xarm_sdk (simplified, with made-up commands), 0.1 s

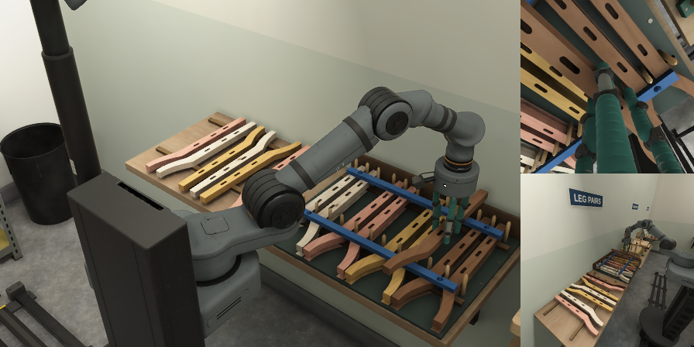R 630 -258 122, -1 1 -100, 0 -100 -1, 44. Base. Camera -533 -770 1159, 58 58 -57, 68 -73 -5
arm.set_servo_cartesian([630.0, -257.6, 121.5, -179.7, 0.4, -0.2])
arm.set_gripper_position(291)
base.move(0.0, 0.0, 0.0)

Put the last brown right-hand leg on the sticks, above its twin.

arm.set_servo_cartesian([630.0, -256.4, 122.8, -179.8, 0.3, -0.2])
arm.set_gripper_position(213)
base.move(-0.1, -27.0, 0.0)
